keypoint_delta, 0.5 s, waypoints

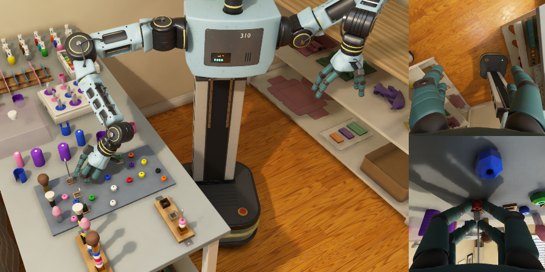R -372 1042 924, -63 76 -12, 19 0 -98, 14, tips 18 -15 131, 19 15 131, -19 8 128, -19 -8 128. L 427 715 995, 0 100 0, -99 0 -10, 112, tips 19 66 131, 19 -66 131, -19 -66 131, -19 66 131. Base. Camera 1076, 2 68 74, 100 -4 0

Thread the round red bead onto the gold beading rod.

R510482494504499485499499512t500503499i500494499m500503501r500497501 L500500500500500500500500500 B500500500
